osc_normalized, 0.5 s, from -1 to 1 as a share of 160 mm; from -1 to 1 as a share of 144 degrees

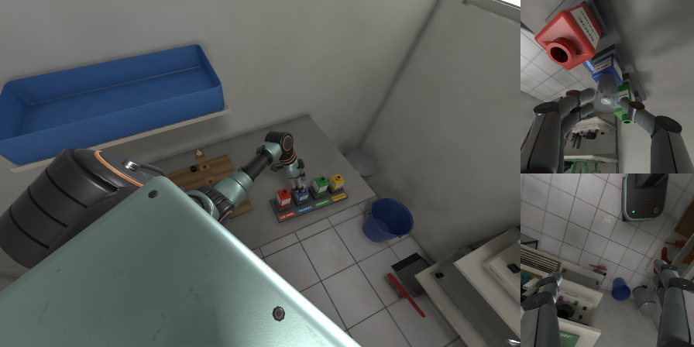R 375 -404 367, 0 0 -100, 0 100 0, 126, tips 0 -75 146, 12 74 147, -12 74 147. L 568 214 144, 20 -42 -89, 88 47 -2, 35, tips 0 26 145, 12 -26 146, -12 -26 147. Base. Head 40 55. Camera 109 45 875, 44 37 -82, 64 -77 0

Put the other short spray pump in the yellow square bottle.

[0.000, 0.002, 0.001, 0.000, 0.000, 0.000, -1.00, 0.000, 0.000, 0.000, 0.000, 0.000, 0.000, 0.000, 0.000, 0.000, -0.120, 0.337, 0.167, -0.074, 0.008, 0.262, 0.32, 0.000, 0.017, 0.000, 0.000, -0.011, 0.000, 0.000, -0.012, 0.000, 0.000, 0.000, 0.000, 0.000, 0.000]
